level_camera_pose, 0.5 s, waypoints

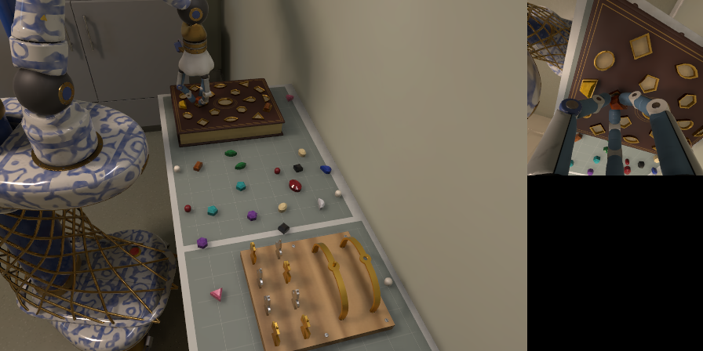R -139 632 910, 0 100 0, 99 0 16, 15, tips 0 -16 147, 14 7 146, -13 7 147. Base. Camera 711, 5 72 70, 100 -7 0
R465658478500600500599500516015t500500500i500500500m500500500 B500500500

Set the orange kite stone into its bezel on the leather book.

R465659478500600500599500517001t500505498i494496497m508496496
